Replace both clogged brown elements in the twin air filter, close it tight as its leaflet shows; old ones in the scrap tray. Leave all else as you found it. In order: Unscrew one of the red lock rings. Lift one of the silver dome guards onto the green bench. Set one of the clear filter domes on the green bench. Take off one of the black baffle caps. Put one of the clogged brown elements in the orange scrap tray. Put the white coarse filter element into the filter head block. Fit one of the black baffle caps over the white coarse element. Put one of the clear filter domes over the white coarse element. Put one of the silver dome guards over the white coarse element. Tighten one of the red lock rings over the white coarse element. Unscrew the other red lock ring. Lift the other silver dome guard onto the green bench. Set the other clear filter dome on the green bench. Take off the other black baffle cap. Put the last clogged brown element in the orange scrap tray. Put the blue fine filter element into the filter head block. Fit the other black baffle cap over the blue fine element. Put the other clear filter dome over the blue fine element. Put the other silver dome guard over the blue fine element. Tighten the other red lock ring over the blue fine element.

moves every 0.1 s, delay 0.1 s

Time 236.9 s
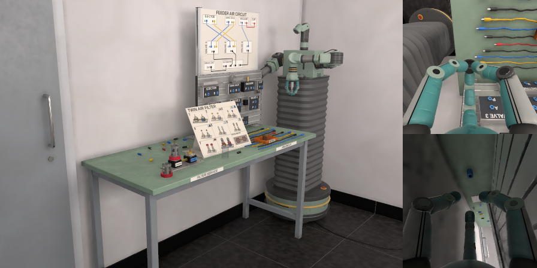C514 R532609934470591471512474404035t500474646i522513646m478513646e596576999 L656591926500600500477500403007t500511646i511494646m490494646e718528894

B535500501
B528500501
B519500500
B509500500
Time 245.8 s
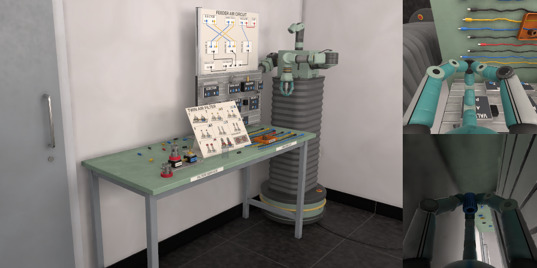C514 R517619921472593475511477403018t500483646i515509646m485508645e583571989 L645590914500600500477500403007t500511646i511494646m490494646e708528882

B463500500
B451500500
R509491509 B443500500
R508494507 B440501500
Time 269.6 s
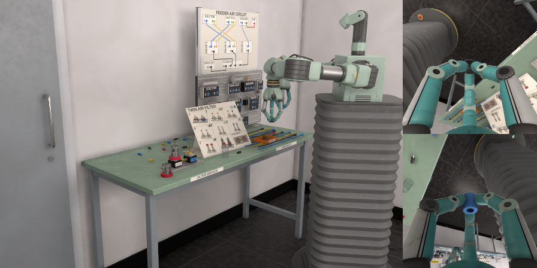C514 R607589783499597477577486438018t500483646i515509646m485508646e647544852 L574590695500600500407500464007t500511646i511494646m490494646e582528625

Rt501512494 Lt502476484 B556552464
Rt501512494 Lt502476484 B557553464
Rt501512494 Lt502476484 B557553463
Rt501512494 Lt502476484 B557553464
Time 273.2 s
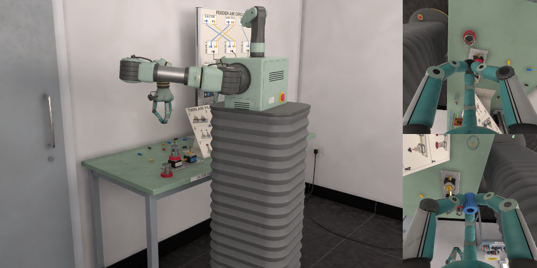C514 R521589757489597480543486411018t500483646i515509646m485508646e587544802 L454590691500600500400500507007t500511646i510494646m490494646e431528624

R501500499t501512494 L501500499t502476485i467518471m531517474
R501504499t501512494e498507500 L501505499t502476485e500507501
R501512499t501512494e498515500 L501513499t502477485e500515501
R501522498t501512494e498525500 L501522498t502476485i466518471e500524501
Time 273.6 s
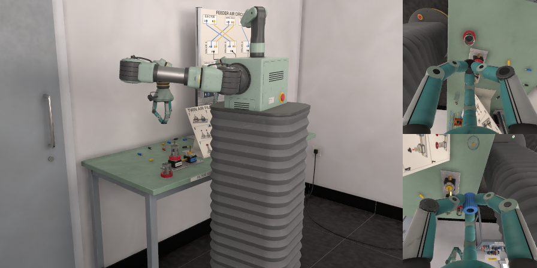C514 R521590757489597480543486411018t500483646i515509646m485508646e587544802 L454591691500600500400500507007t500511646i511494646m490494646e431528624

R500530498t501512494e498530500 L501530498t502476485e500530501
R500533499t501512494e498533500 L500533499t502476485e500533501
R500534499t501512494e499534500 L500534499t502476485e500534501
R501531499t501512494e499533500 L500532499t502476485e500533501
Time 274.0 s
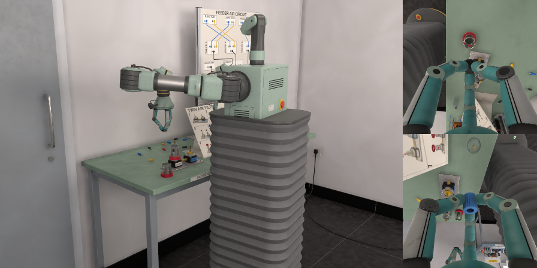C514 R521601757490597480543486411018t500483646i515509646m485508646e587556802 L454602691500600500400500507007t500511646i511494646m490494646e431539624

R501530499t501512494e498532500 L501530499t502476485e500532501
R501529498t501512494e498532500 L501529499t502476485e500532501
R501528498t501512494e498531500 L501527499t502476485e500531501
R500523499t501512494e497528500 L501523499t502476485e500527501
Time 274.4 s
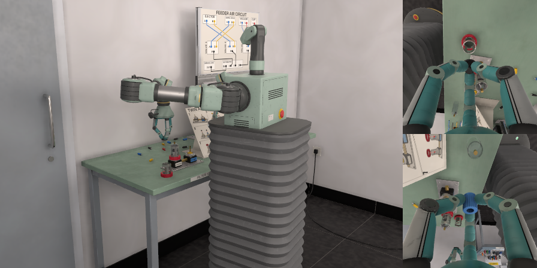C514 R521611757489597480543486411018t500483646i515509646m485508646e587566802 L454612691500600500400500507007t500511646i511494646m490494646e431549624

R500515499t501512494e497520500 L501515499t502476485e500519501
R500506499t501512494 Lt502476485
Rt501512494 Lt502476485
Rt501512494 Lt502476485
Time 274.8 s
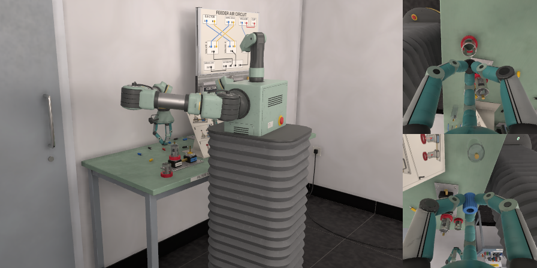C514 R521615757489597480543486411018t500483646i515509646m485508646e587570802 L454616691500600500400500507007t500511646i511494646m490494646e431554624

Rt501512494 Lt502476485
Rt501512494 L500500498t502476485
Rt501512494 Lt502476485
R499500499t501512494 Lt502476485
R494501496t501512494 Lt502476485
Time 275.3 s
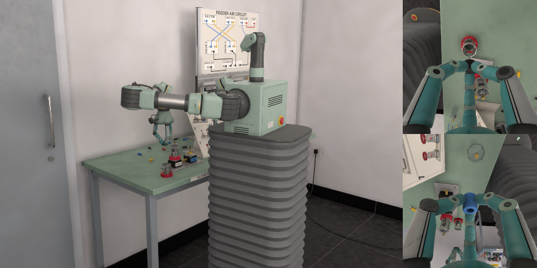C514 R521615757489597480543486411018t500483646i515509646m485508646e587570802 L454616691500600500400500507007t500511646i511494646m490494646e431554624

R486502493t501512494 Lt502476485
R473504488t501512494 Lt502476485
R460506485t501512494 Lt502476485
R449509481t501512494 Lt502476485
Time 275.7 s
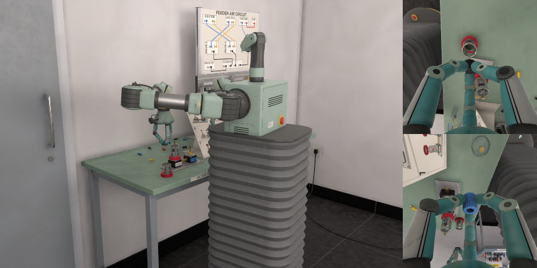C514 R515616755489597480543486411018t500483646i515509646m485508646e583571802 L454616691500600500400500507007t500511646i511494646m490494646e431554624

R442510478t501512494 Lt502476485
R440511476t501512494 Lt502476485
R440512476t501512494 Lt502476485
R446516478t501512494 Lt502476485
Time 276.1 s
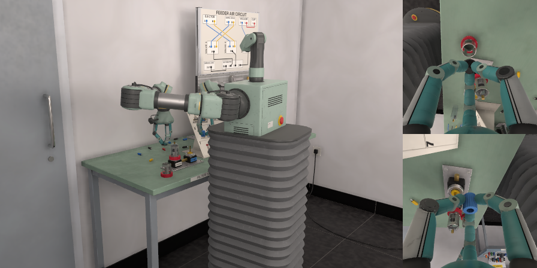C514 R497620748490597480543486411018t500483646i515509646m485508646e563574799 L453616691500600500400500507007t500511646i511494646m490494646e431554624

R455520481t501512494 Lt502476485
R470522487t501512494 Lt502476485
R484520493t501512494 Lt502476485
R495514497500500501500t501512494 Lt502476485
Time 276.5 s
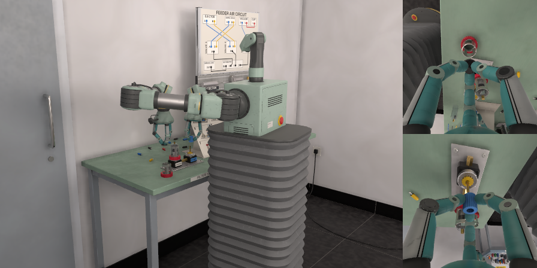C514 R483626743490597480543486411018t500483646i515509646m485508646e547579794 L453616690500600500400500507007t500511646i511494646m490494646e431554624

Rt501512494 Lt502476485
Rt501512494 Lt503476485
Rt501512494 Lt503476485
Rt501512494 Lt503476485
Rt501512494 Lt503476485
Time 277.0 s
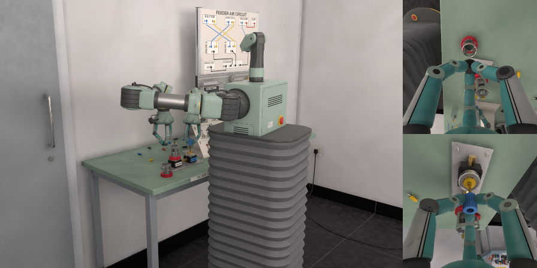C514 R482629743489597480543486411018t500483646i515509646m485508646e547582793 L453616690500600500400500507007t500511646i511494646m490494646e431554624

Rt501512494 Lt503476485
Rt501512494 Lt503476485
R501498500t501512494 Lt503476485
Rt501512494 Lt503476485
Rt501512494 Lt503476485
R501499500t501512494 Lt503477485
Rt501512494 Lt503477485
Rt501512494 Lt503476485
Rt501512494 Lt503476485i466517470
R501501499499500501500t501512494 Lt503476485
R502505499498500502500t501512494 Lt503477485
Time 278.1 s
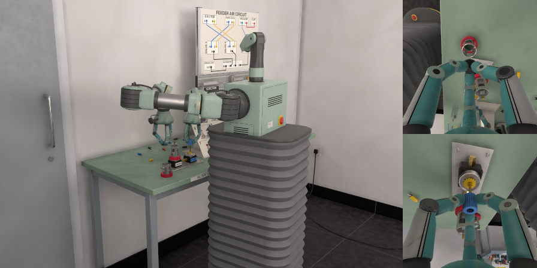C514 R482629743489597480544486411018t500483646i515509646m485508646e547582793 L453616690500600500400500507007t500511646i510494646m490494646e431554624

R502510499497500502500t501512494m512493493 Lt503477485
R502515500t501512494 Lt503476485
R502518500t501512494 Lt503476485
R501519499t501512494 Lt503476485
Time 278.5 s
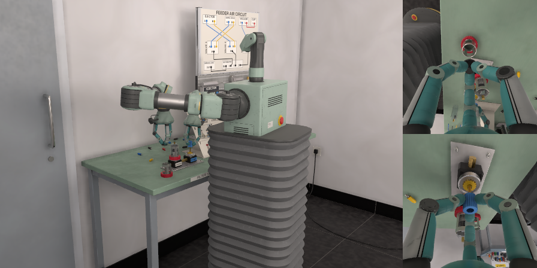C514 R482633743488597477544484411018t500483646i515509646m485508645e549586793 L453616690500600500400500507007t500511646i510494646m490494646e431554624

R501517499t501512494 Lt503476485
R501514499t501512494 Lt503476485
R501509499t501512494 Lt503476485
R500504500t501512494 Lt503476485
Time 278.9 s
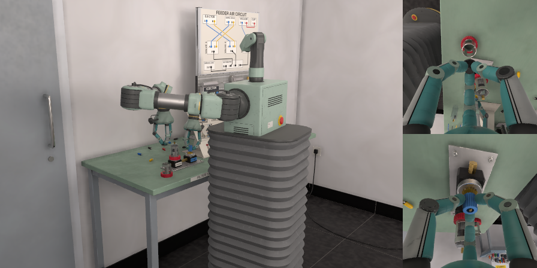C514 R482639743488597477544484411018t500483646i515509646m485508645e550590792 L453616690500600500400500507007t500511646i510494646m490494646e431554624

R500501499t501512494 Lt503476485
R500500498t501512494i486490492m511494495 Lt503476485
R501501497t501512494 Lt503476485
R502501497t501512494 Lt503476485
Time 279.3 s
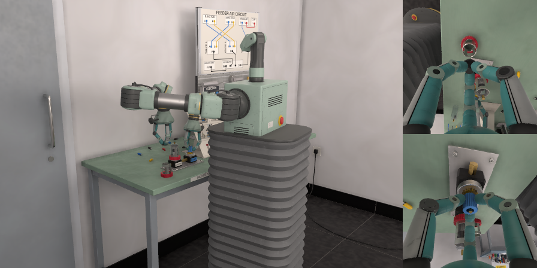C514 R482639743487596477544485411018t500483646i515509646m485508645e550590792 L453616690500600500400500507007t500511646i510494646m490494646e431554624

R503500499t501512494i485489491m511493494 Lt503476485
R503499501t501512494 Lt503476485i466518471
R503499502t501512494 Lt503476485
R501499502t501512494 Lt503476485
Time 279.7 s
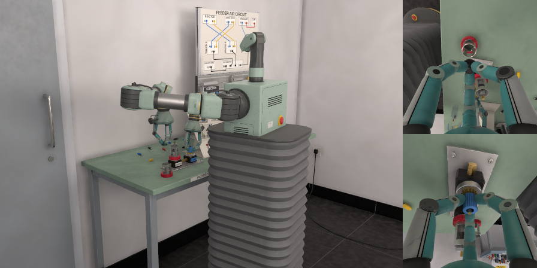C514 R483639743487596477544485411018t500483646i515509646m485508645e550590792 L453616690500600500400500507007t500511646i510494646m490494646e431554624

R499499502t501512494 Lt503476485
R498499500t501512494m512494494 Lt503476485
R499500499t501512494 Lt503476485
R501501499t501512494 Lt503476485
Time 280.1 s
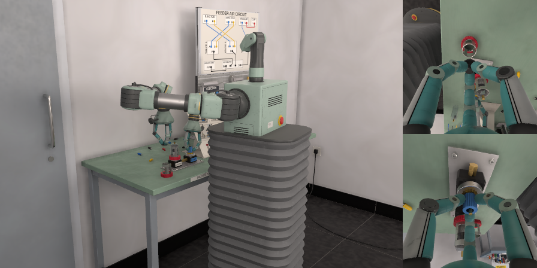C514 R482640743488596477544484411018t500483646i515509646m485508645e550590792 L453616690500600500400500507007t500511646i510494646m490494646e431554624

Rt501512494i486490492 Lt503476485
R502501499t501512494 Lt503476485
Rt501512493 Lt503476485i467518471
Rt501512494 Lt503476485
Rt501512494 Lt503476484
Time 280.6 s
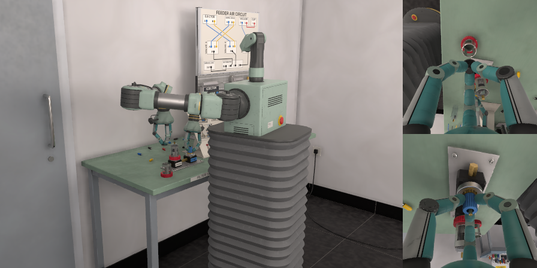C514 R482640743487597477544485411018t500483645i515509646m485508645e550591792 L453616690500600500400500507007t500511646i510494646m490494646e431554624

Rt501512494 Lt503476484
Rt501509496i490492494m508495496 Lt503476485
Rt500503499i497498499m502499499 Lt503476485
Rt500499500i501500500m499500500 Lt503476485
Rt500498500i502501500m498501500 Lt503476484
Rt500497500i503501500m498502500 Lt503476484
Rm498501500 Lt503476485
Lt503476485
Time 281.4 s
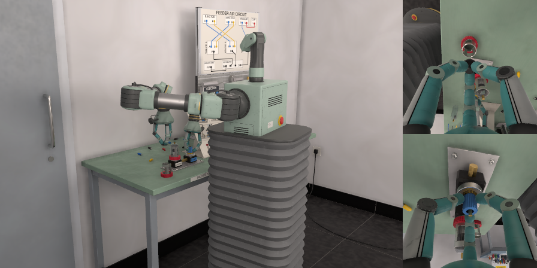C514 R483640743488597477544485411024t500480646i517510646m482510646e550591792 L453616690500600500400500507007t500511646i511494646m490494646e431554624

Rt500498500i502501500m498501500 Lt503476485
Ri502501500 Lt503476484
Rt500498501m498501501 Lt503476484
Rm499501501 Lt503476485
Lt503476485
R501497499t500495500i505503500m496503500 Lt503476485
R501491499t500489500i510506501m491506500 Lt503476485
